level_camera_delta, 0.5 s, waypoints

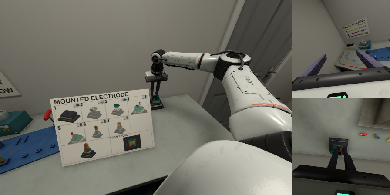R 56 362 584, -3 98 18, -98 0 -18, 23. L -585 36 -172, -78 26 56, 62 34 71, 128. Base. Head -42 34. Camera 1376, 0 56 83, 100 0 0

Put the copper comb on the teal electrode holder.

R440433488492524519500 L500500500 B500500500 E500500
